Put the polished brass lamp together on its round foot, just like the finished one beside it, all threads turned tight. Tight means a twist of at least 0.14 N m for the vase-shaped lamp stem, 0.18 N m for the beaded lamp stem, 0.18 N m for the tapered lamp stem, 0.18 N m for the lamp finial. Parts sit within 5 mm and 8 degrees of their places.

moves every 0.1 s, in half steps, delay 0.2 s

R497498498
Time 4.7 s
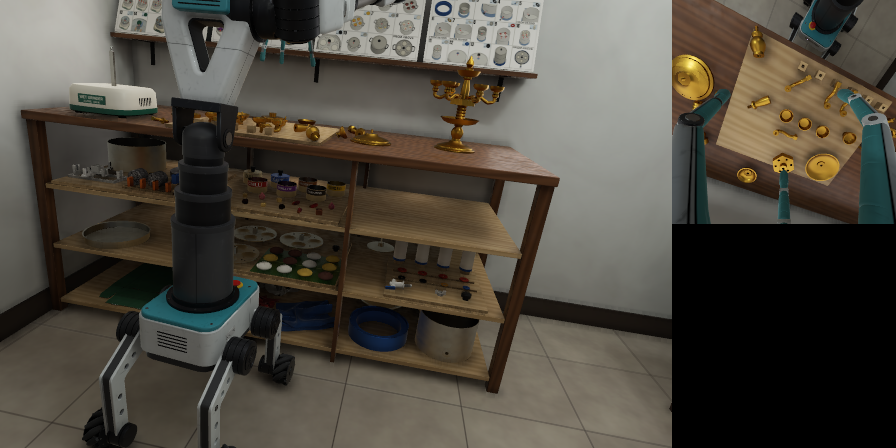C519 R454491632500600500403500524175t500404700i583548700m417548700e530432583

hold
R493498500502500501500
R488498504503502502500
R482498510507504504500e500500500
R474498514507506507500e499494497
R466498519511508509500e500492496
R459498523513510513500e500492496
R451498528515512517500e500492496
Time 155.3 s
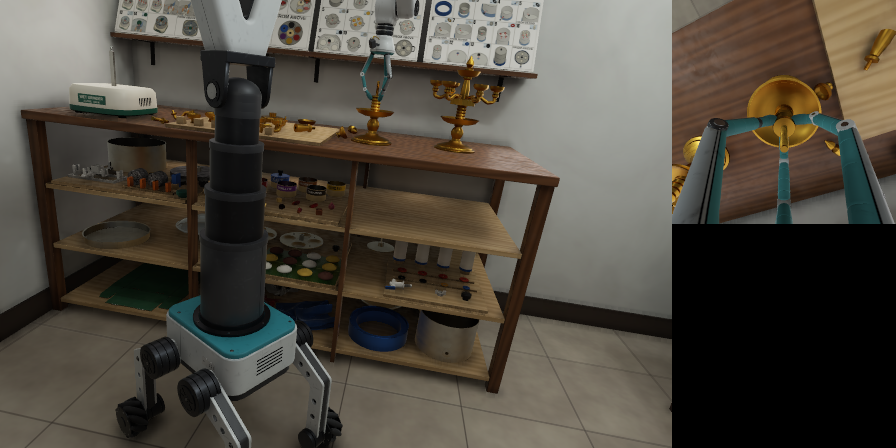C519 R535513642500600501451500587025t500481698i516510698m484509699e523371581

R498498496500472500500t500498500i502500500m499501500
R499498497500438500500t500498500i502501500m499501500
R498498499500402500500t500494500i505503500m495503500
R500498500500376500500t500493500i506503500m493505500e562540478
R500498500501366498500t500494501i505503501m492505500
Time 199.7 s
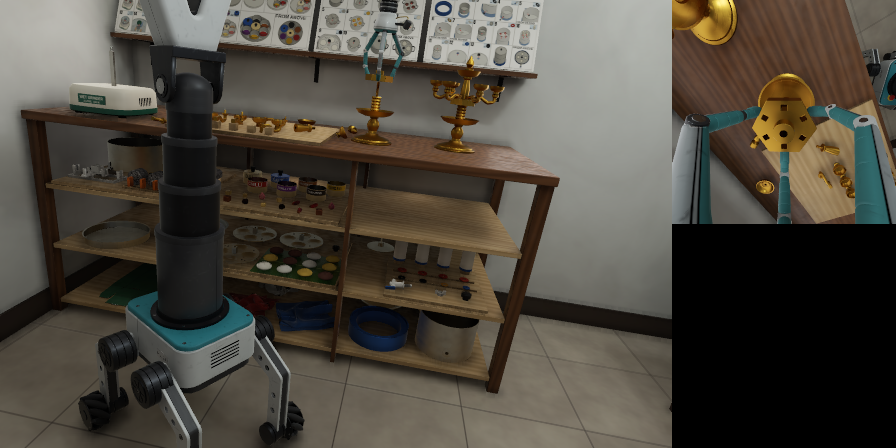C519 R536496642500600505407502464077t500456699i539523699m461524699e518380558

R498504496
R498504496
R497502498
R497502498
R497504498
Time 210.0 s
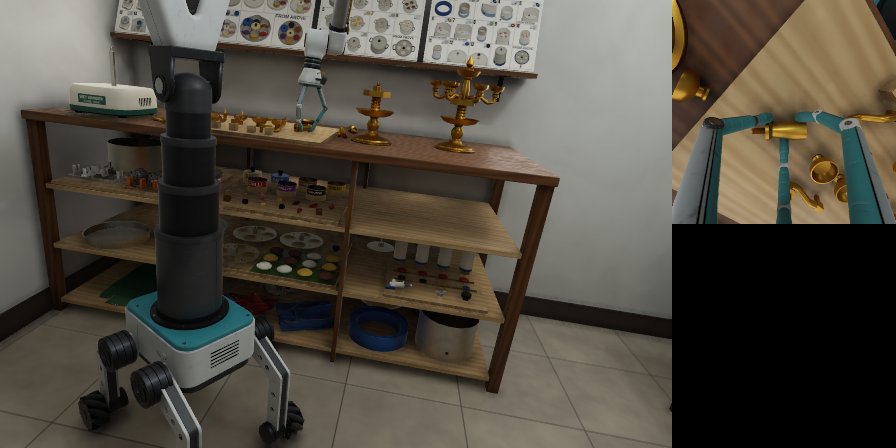C519 R474545639495600496401495488036t500477699i520512700m477513700e497393603

Rt500505500i495497500
Rt500505500i495497500
Rt500505500i494497500m501500500
Rt500505500i498500499m501500500
Rt500505500
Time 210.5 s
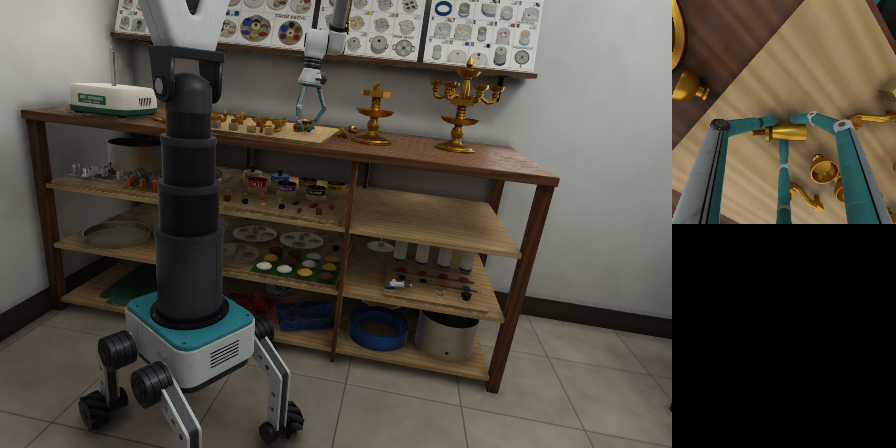C519 R474545639495600496401495488027t500485699i514507700m475514700e497393603

Rt500505500
Rt500505500i500501500
Rt500505500
Rt500507497i489494496m512493496
Rt500515493i478488491m525486492
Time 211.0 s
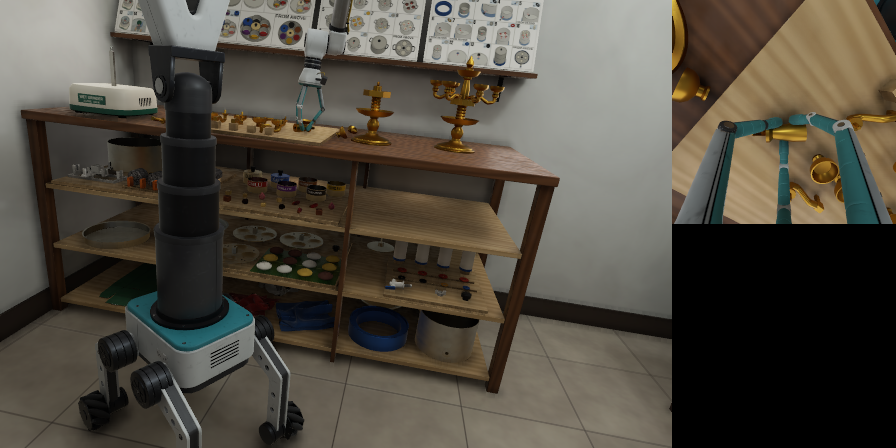C519 R474545639495600496401495488023t500491700i514508699m474515700e497393603

Rt500522489i471484486m535480486
Ri480491491m535479486
R499492497t500513495i485494494m525482491
R499486497t500512496i486494494m523482491
R499474497
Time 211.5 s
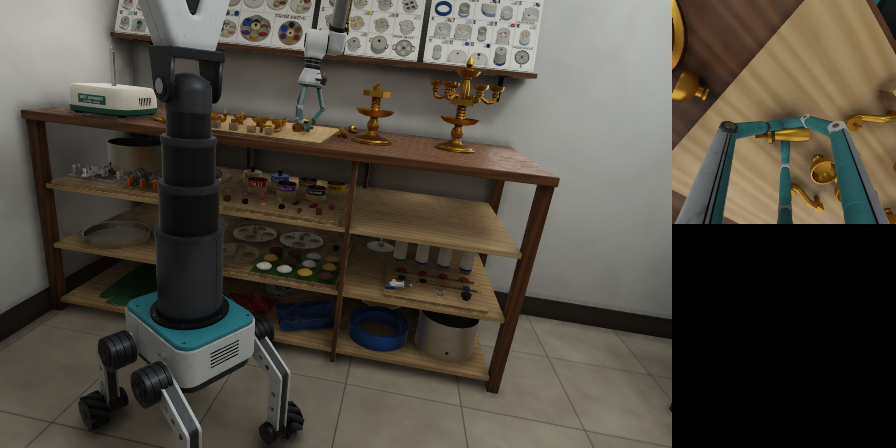C519 R474546639495600496401495488013t500495697i505501696m477516699e497393603

R499466497
R499458497e511484479
R500456496t500515494i483493493m527482490
R499458497t500518493i480491491m530480488
R501466498t500520491i477489489m533478486
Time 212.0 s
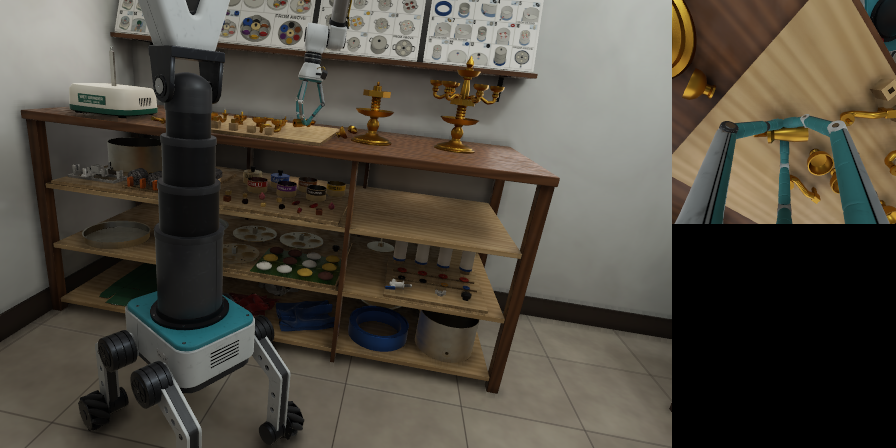C519 R474538639495600496401495488013t500494698i505500696m476515700e497388600

R499478497
hold
hold
hold
R507470497501490498500
